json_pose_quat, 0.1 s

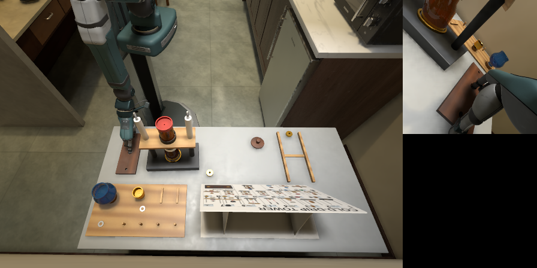R 111 -447 14, -12 -3 -99, 26 -97 0, 65, tips 15 -9 124, 15 98 126, 7 43 74. Base. Camera 538 -787 787, -15 51 -85, 96 27 -1
{"arm": {"position": [0.111, -0.447, 0.014], "rotation": [0.008, 0.989, 0.130, -0.063], "gripper": 0.065, "thumb": [0.015, -0.009, 0.124], "index": [0.015, 0.098, 0.126], "middle": [0.007, 0.043, 0.074]}, "base": [0.000, 0.000, 0.000]}

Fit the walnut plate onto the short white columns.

{"arm": {"position": [0.111, -0.447, 0.013], "gripper": 0.064, "index": [0.015, 0.101, 0.125]}}
